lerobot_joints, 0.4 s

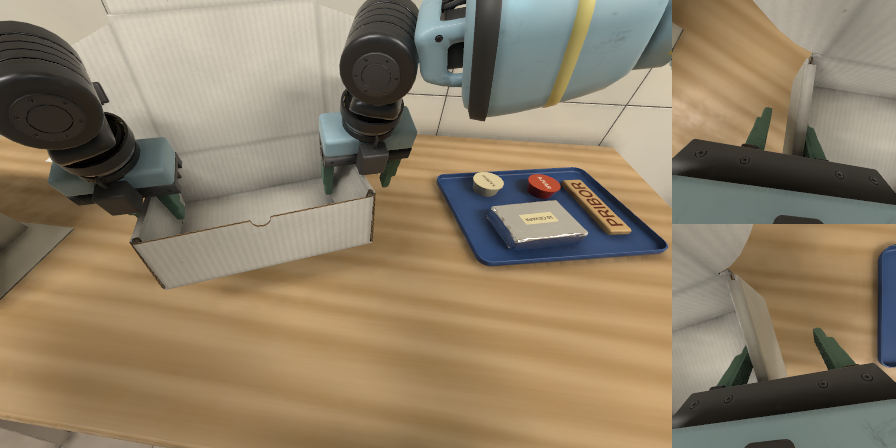R joints 152 25 -114 96 98 -70 67, 592 -112 917, 31 0 -95, 1 -100 1, 79. L joints 151 36 -113 104 91 -71 68, 579 171 911, 34 0 -94, 2 -100 1, 34. Torso joints 298. Base. Head -10 45. Camera 227 -14 1201, 70 -12 -71, -17 -98 0
{"right_j1.pos": 152.2, "right_j2.pos": 24.8, "right_j3.pos": -114.1, "right_j4.pos": 95.7, "right_j5.pos": 97.5, "right_j6.pos": -69.7, "right_j7.pos": 66.6, "right_grip.pos": 72, "left_j1.pos": 151.4, "left_j2.pos": 36.2, "left_j3.pos": -112.7, "left_j4.pos": 104.4, "left_j5.pos": 91.4, "left_j6.pos": -70.7, "left_j7.pos": 67.8, "left_grip.pos": 31, "t1.pos": 297.7, "forward.pos": 0.0, "left.pos": 0.0, "turn_left.pos": 0.0, "pan.pos": -10.1, "tilt.pos": 45.0}

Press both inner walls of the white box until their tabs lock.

{"right_j1.pos": 152.8, "right_j2.pos": 29.1, "right_j3.pos": -110.4, "right_j4.pos": 98.7, "right_j5.pos": 100.6, "right_j6.pos": -74.2, "right_j7.pos": 64.4, "right_grip.pos": 71, "left_j1.pos": 152.0, "left_j2.pos": 41.8, "left_j3.pos": -108.0, "left_j4.pos": 111.3, "left_j5.pos": 91.0, "left_j6.pos": -75.1, "left_j7.pos": 69.4, "left_grip.pos": 31, "t1.pos": 297.7, "forward.pos": 0.1, "left.pos": 0.2, "turn_left.pos": 0.0, "pan.pos": -10.1, "tilt.pos": 45.0}
